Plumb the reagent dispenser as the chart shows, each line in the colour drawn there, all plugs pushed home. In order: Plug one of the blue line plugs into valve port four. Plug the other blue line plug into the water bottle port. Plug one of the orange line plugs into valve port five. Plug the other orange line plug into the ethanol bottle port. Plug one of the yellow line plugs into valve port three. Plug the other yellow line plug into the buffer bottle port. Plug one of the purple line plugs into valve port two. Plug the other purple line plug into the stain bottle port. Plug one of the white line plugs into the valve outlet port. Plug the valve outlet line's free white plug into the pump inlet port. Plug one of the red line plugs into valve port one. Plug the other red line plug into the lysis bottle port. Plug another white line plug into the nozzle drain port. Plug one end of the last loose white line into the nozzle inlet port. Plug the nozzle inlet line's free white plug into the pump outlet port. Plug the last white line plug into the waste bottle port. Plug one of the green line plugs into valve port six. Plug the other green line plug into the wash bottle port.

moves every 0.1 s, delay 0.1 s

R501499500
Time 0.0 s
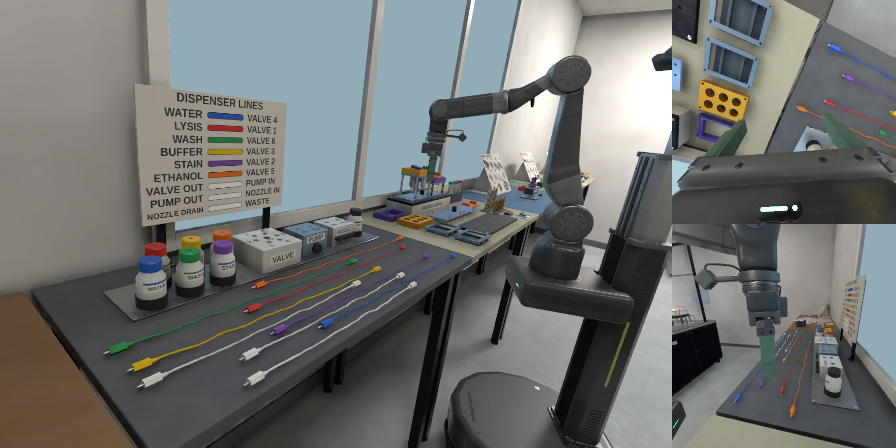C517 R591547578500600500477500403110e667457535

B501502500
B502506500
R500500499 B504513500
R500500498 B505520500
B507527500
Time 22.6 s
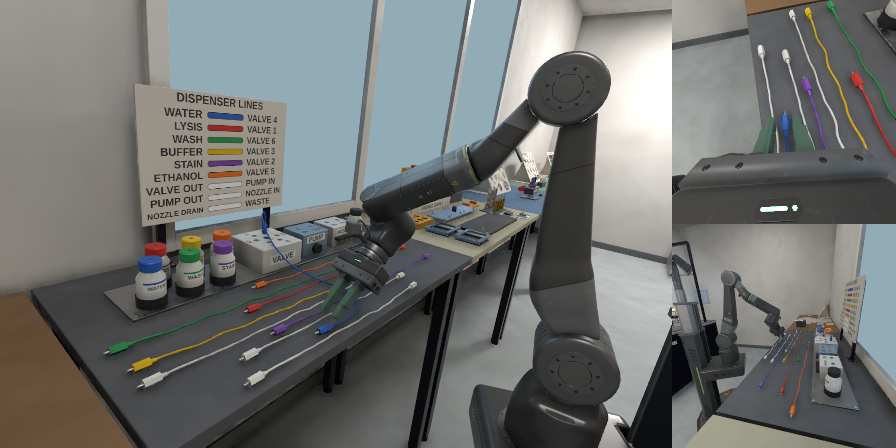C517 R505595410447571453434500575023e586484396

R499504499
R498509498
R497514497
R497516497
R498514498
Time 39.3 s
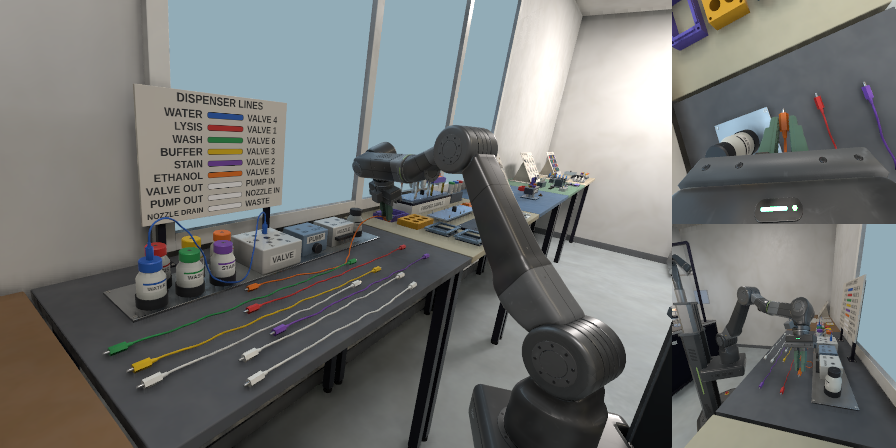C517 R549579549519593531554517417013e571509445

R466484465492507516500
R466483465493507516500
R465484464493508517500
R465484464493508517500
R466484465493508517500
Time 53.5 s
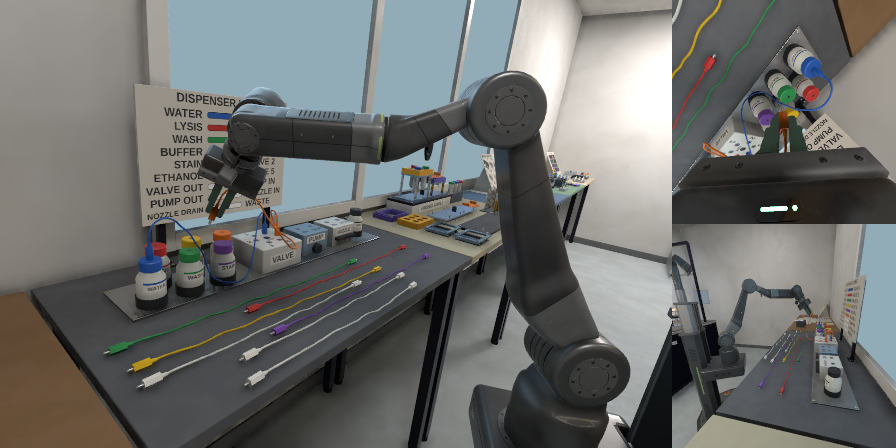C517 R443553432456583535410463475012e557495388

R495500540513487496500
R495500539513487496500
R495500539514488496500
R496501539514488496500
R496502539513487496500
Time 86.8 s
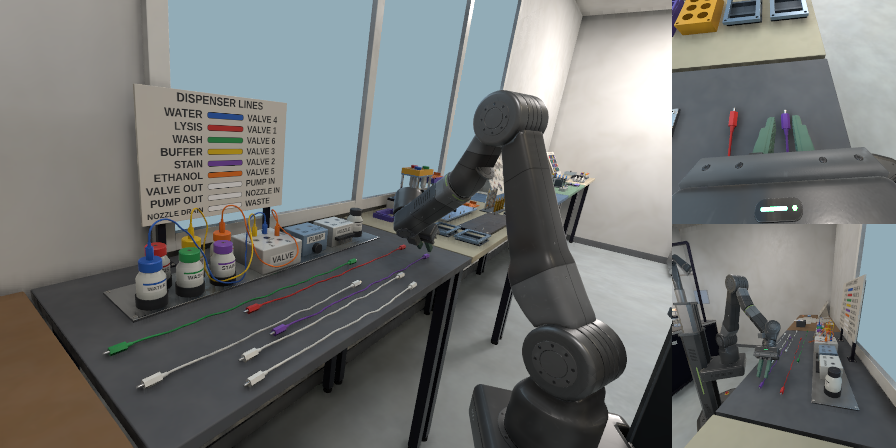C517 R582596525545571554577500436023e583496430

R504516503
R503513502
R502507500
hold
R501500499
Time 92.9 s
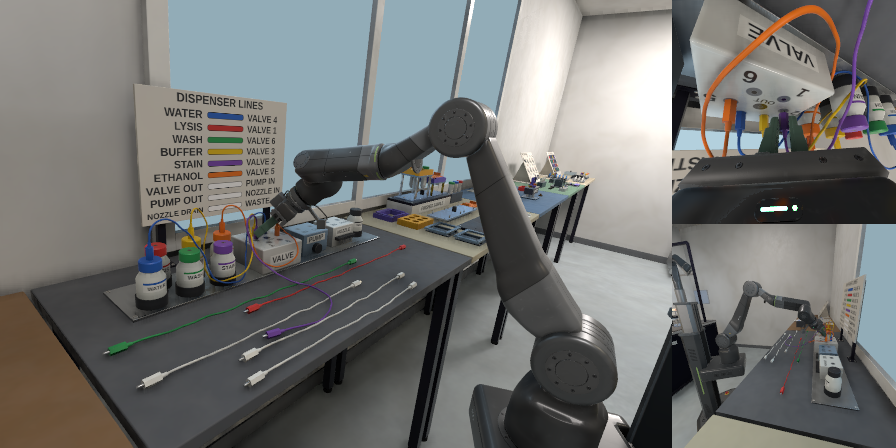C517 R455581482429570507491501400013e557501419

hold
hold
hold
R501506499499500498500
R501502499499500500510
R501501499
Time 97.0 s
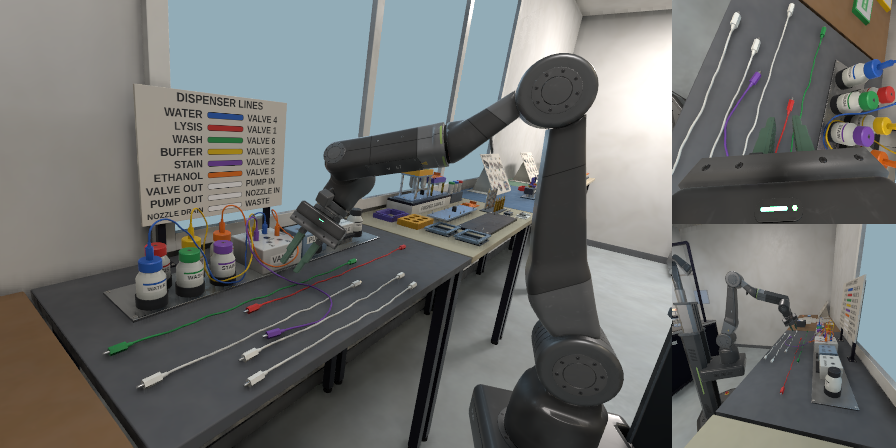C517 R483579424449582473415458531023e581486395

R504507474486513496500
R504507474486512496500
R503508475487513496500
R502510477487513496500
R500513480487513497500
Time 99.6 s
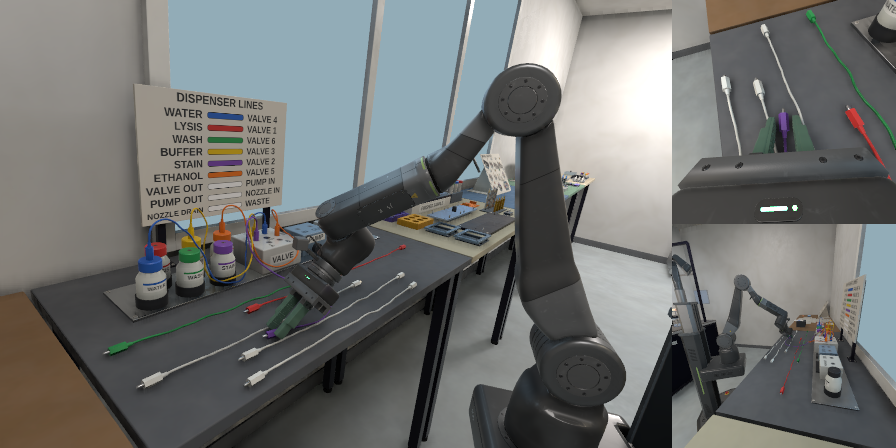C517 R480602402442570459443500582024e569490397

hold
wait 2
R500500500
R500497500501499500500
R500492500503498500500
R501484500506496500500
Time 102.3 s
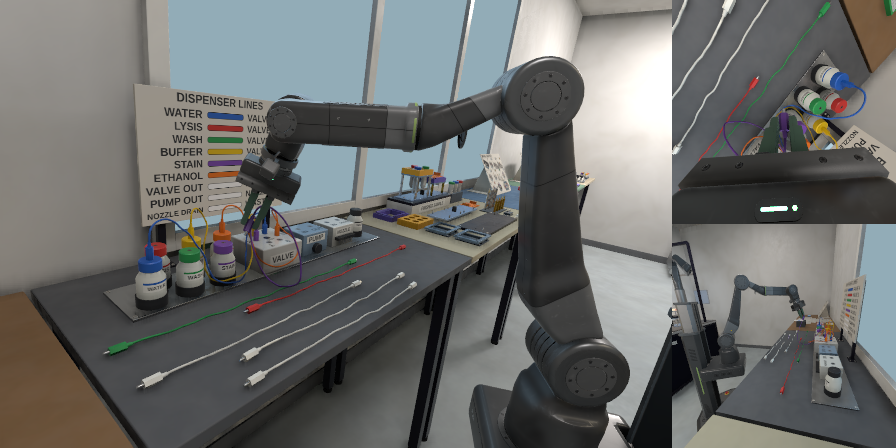C517 R460555427463591518407466484013e569489388

R487489517515489500500
R485495519516489500500
R485498521516488500500
R485500521515488499500
R485501522515488499500
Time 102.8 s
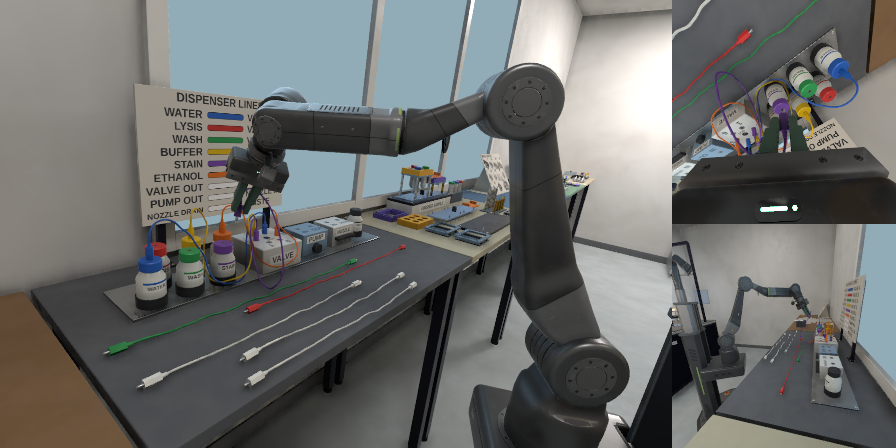C517 R453553437460585534413477456013e563492389

R484503521516488500500
R485505521516489500500
R487510518515489500500
R489516515514489500500
R491524511512491499500
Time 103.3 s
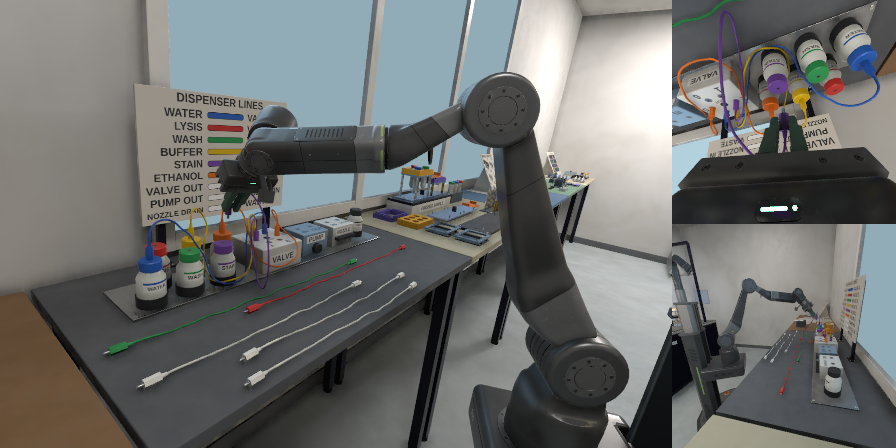C517 R445558448452574547425494434013e558495391

R493528508508494500500
R494526507504497500500
R495521506502499500500
R496512505
R498506503
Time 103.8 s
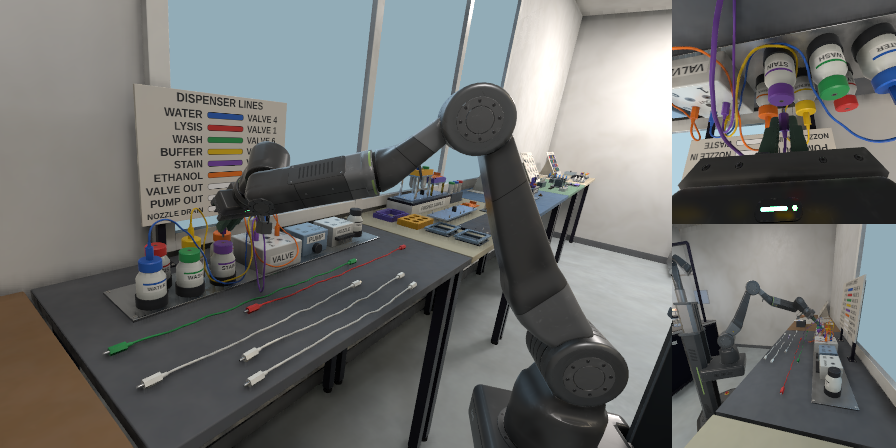C517 R441570451450571550429500430013e553498393

R500501502
hold
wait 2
R501500499
R502503499
R503506500
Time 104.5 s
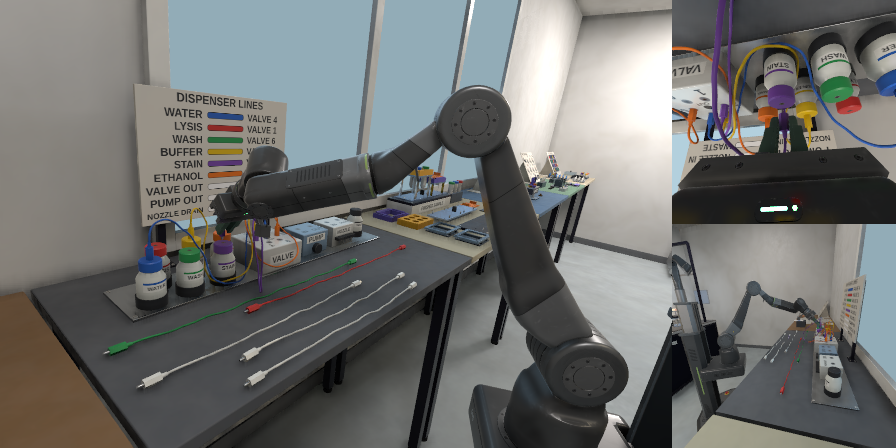C517 R441571452450571550429500430013e551499394

R502508500
R501510500499500500500
R500511500499499499500
R500512500498499498500
R500513500498500498500
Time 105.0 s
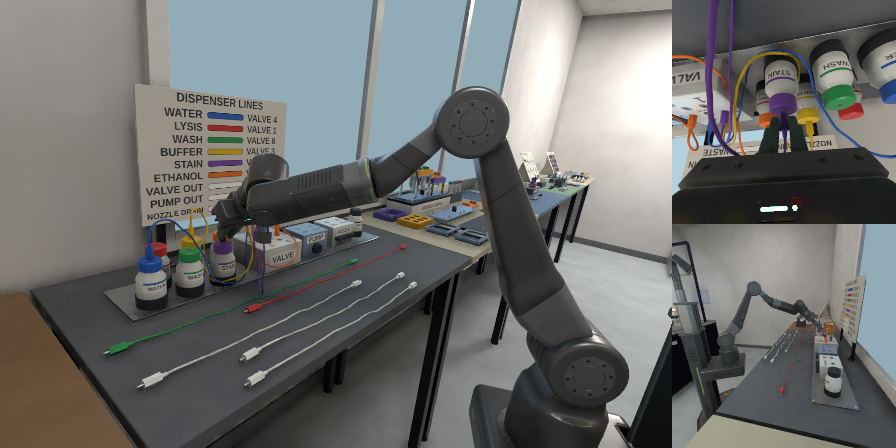C517 R441575452450571550429500429013e550500394

hold
hold
hold
hold
hold
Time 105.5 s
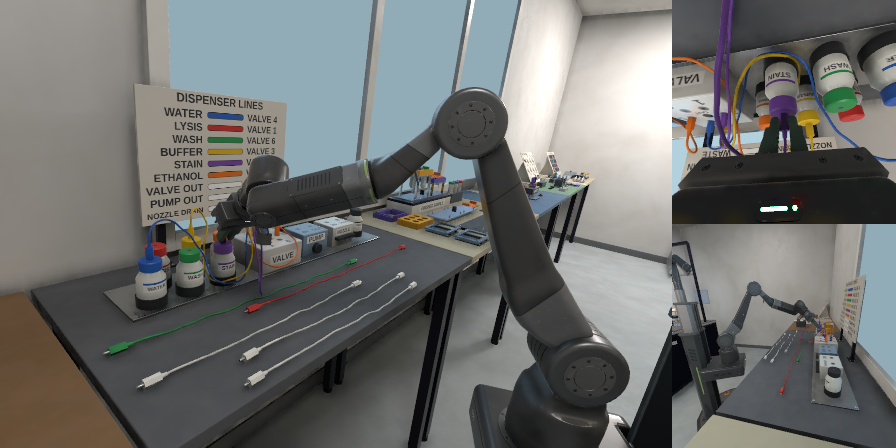C517 R441575452450571550429500429013e550500394

R501505499500500499500
R501501499501500500510
R501500499
hold
hold
R502498499
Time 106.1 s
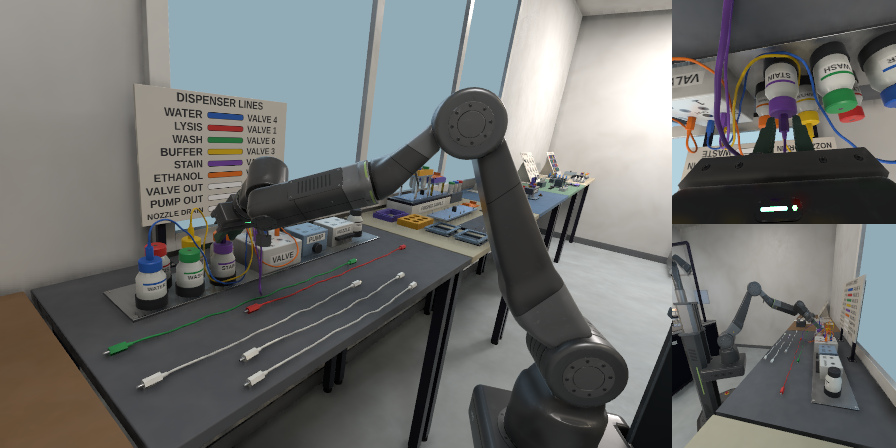C517 R441575452450570550429500429023e550500394

R504495497499500500500
R507490494498501500500
R513484489496503500500
R518478484494504500500
R521475481491506499500
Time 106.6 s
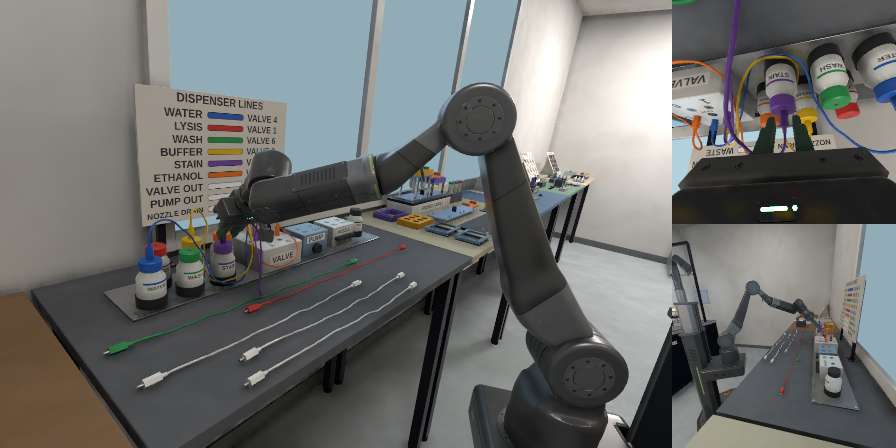C517 R445570449451573549427497431023e556496392

R521474480488508499500
R521475479485510499500
R520478479484511499500
R515485477484511498500
R510493475484510498500
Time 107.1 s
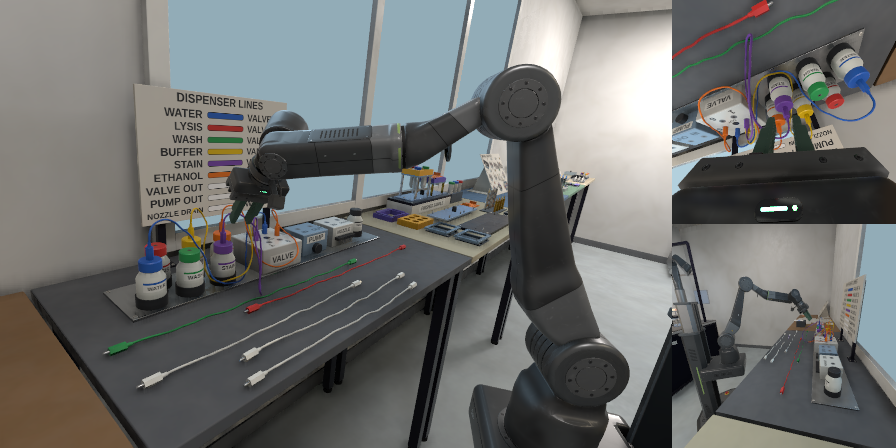C517 R455558437459583537417483447023e565491388

R503502472484510499500
R499508471485511499500
R497512470485511498500
R496513469484510499500
R496512470484510499500
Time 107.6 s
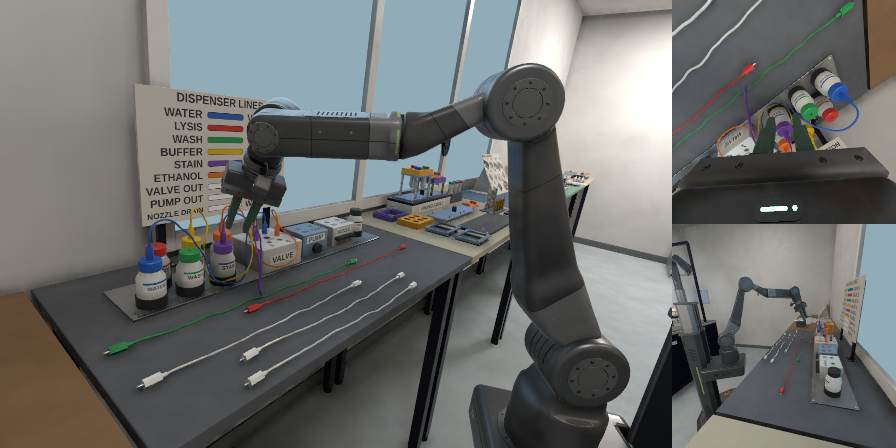C517 R455561422466592519408472471023e562492387

R496512470484511499500
R495513469484511499500
R495513469484510499500
R496513470484510499500
R496513470484510499500
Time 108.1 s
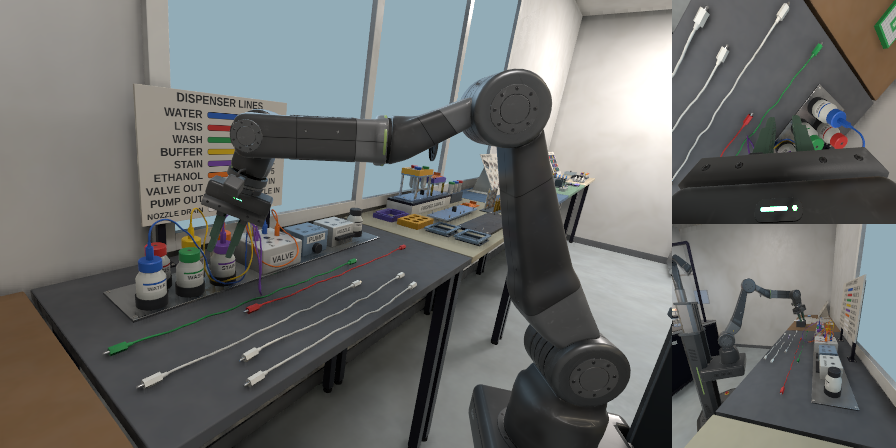C517 R451568405469595497405469498023e558494386

R496513470484510499500
R495513470485510499500
R496513470484511499500
R496513469484511499500
R496513470484510499500
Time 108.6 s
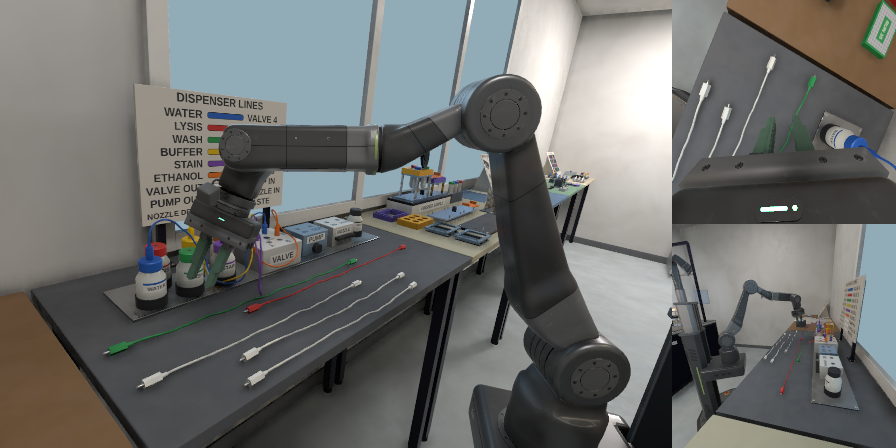C517 R448576389467591476407473526023e554496384

R495512470484510499500
R496512471484510499500
R496514471485510499500
R495517474485511500500
R495519478484511500500
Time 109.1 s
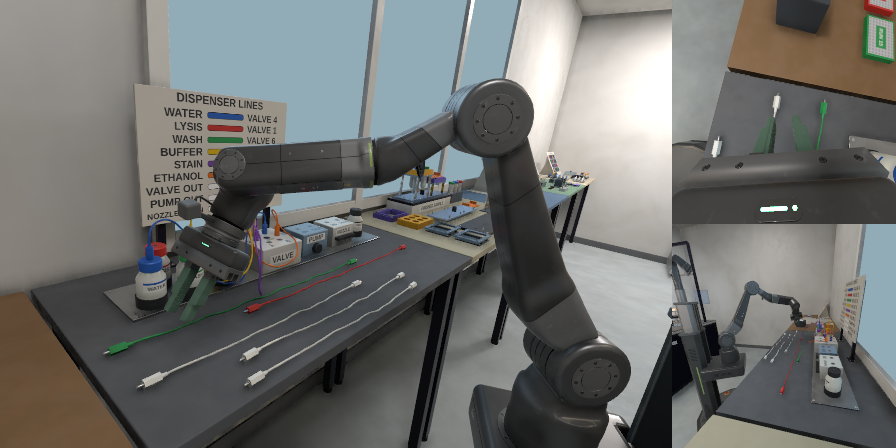C517 R444584373462582458414485549023e551498383

R495521485485510499500
R496521491487508499500
R497517494491506500500
R498510497494504500500
R500504499
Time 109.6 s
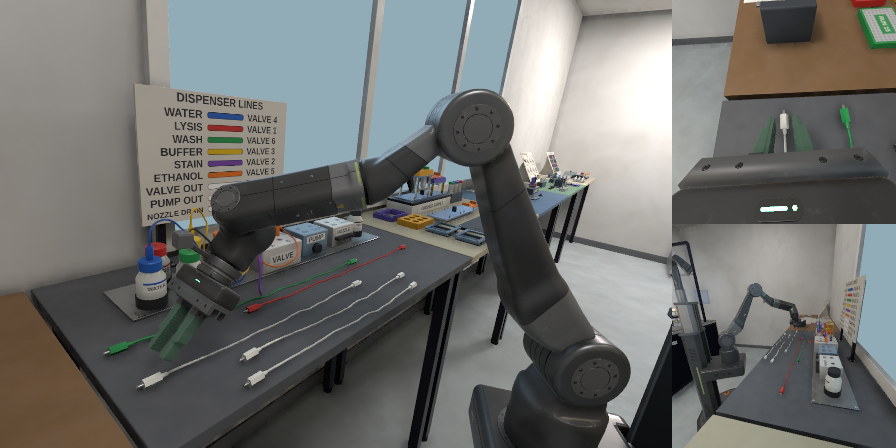C517 R441594367455572447423498564023e546502384

hold
hold
R501499500
hold
R501502500
R500506499
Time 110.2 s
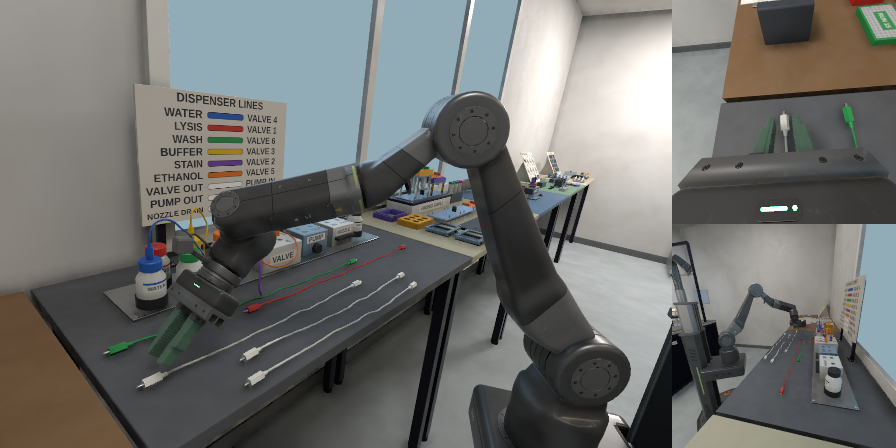C517 R441595367455571446423500564023e546502385

R499511497
R498515496
R498515497
R499510498
R500504499
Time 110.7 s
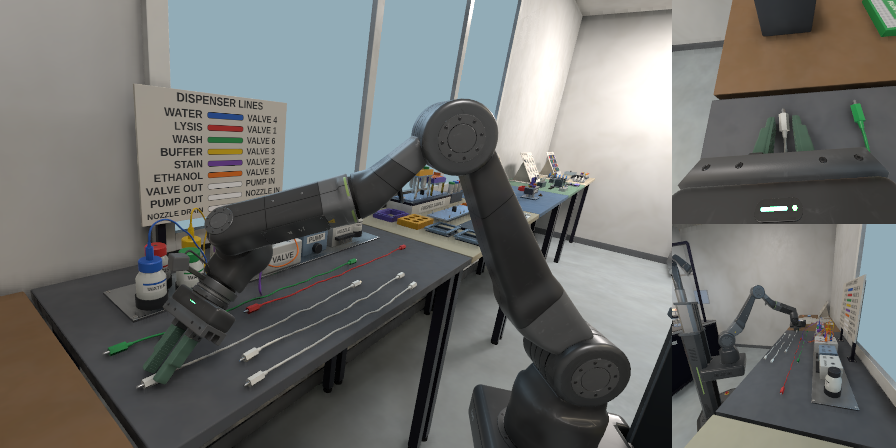C517 R440602365455571446423500564023e542505384

hold
hold
R501499500499500500476
hold
hold
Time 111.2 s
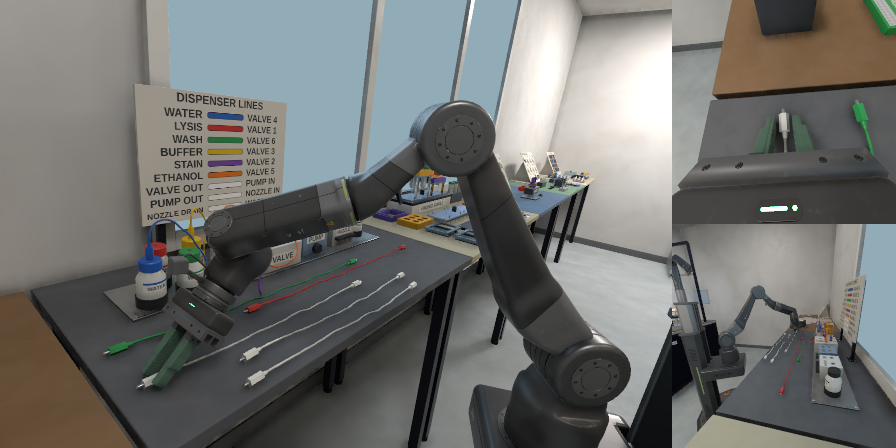C517 R440602365455571446423500564016e542505384

hold
hold
R501495501501500500500
R501488501503499500500
R502478501506497500500
R502470504509495500500
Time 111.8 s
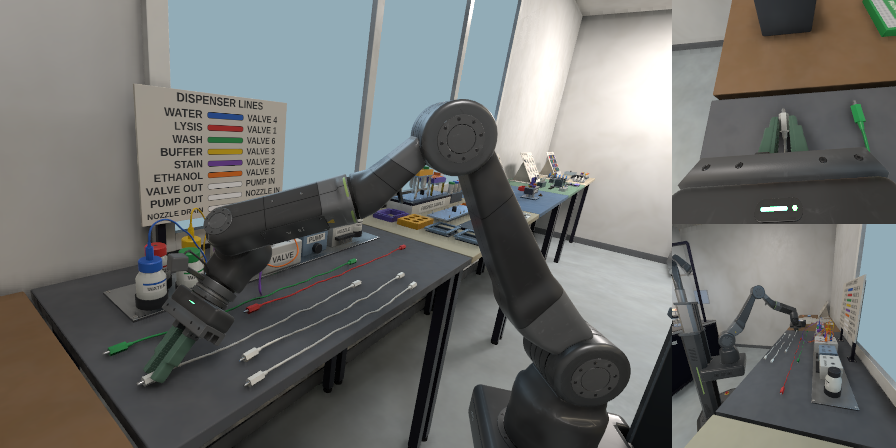C517 R440599366456572447422498563013e544503383

R504467512512492500500
R506468521515491500500
R508474532516490500500
R510480539517490500500
R511484543517490500500
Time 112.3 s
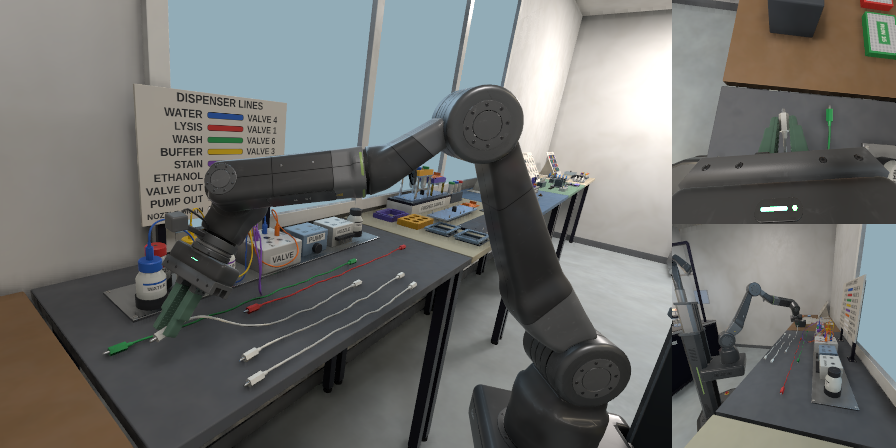C517 R443584376463584461414485548013e550499384

R512484543517490500500
R512484544517490500500
R512484543517490499500
R511485543517490499500
R511484543517490500500
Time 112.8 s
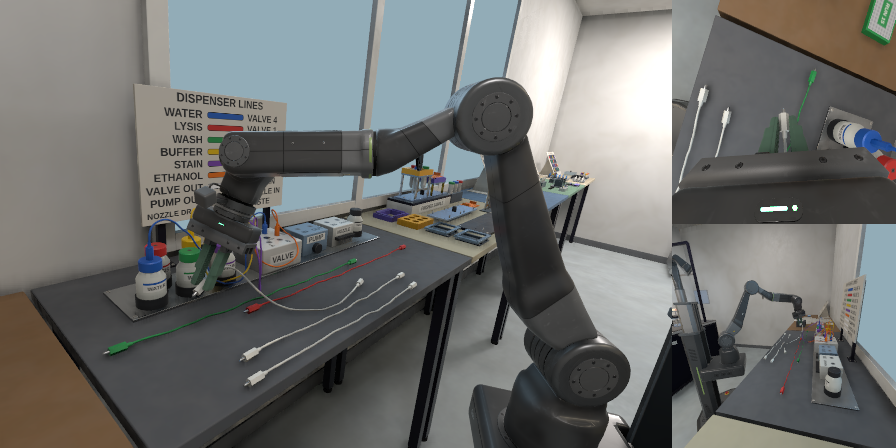C517 R449577397470593480407475527013e554497387

R512484544517490500500
R512485544517490500500
R512485543517490500500
R512484543517490500500
R512484543517491499500
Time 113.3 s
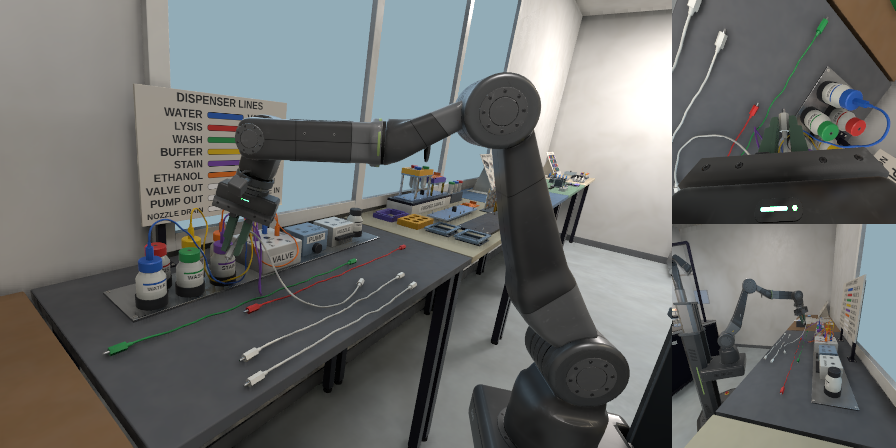C517 R456568422472596506404472498013e559494390

R511485543517491499500
R511486543517490500500
R512488543517490500500
R513494544517490500500
R513500544517490500500
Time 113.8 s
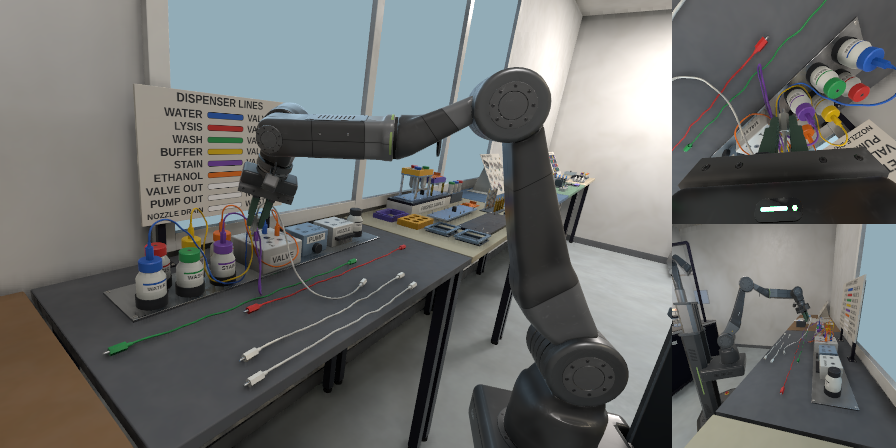C517 R463561445471591530406479473013e564492393

R513505544517490500500
R513509543516490500500
R511513541516491500500
R507516539515491500500
R499521535513492500500
